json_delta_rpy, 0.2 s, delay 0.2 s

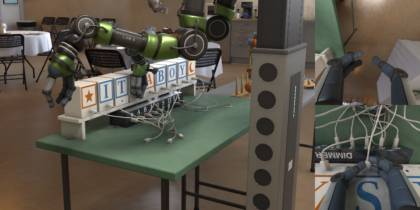R 495 -25 915, 4 0 -100, -10 99 0, 6, tips 0 -11 144, 12 10 146, -12 12 147. L 379 590 1022, 26 0 -96, 0 100 -1, 21, tips 0 19 146, 12 -19 146, -12 -19 146. Base. Camera -579 1534 1328, 52 -82 -24, -85 -53 -1

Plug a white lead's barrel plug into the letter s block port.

{"right": {"position": {"x": -10.9, "y": -0.3, "z": -1.7}, "rotation": {"roll": 0.0, "pitch": 0.4, "yaw": 0.1}, "grip": 0.00}, "left": {"position": {"x": -0.6, "y": 0.0, "z": 0.2}}, "base": {"forward": -0.4, "left": 0.1, "turn_left": 0.0}}
